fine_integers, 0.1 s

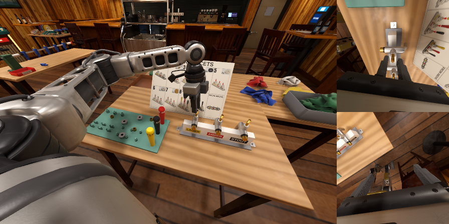R 377 -282 310, 0 0 -100, 0 -100 0, 110. L 470 156 156, 2 -20 -98, 100 7 0, 25. Base. Head 34 42. Camera 109 47 456, 61 42 -67, 57 -82 0
37682,-28179,31046,-31403,10,13,11000,47018,15551,15600,20405,21791,-2047,2506,0,0,0,6016,7346

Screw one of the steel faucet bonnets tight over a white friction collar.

37676,-28145,31056,-31408,10,13,11000,46817,18586,16479,22091,20463,-1978,2645,-8,-3,-1,5997,7334
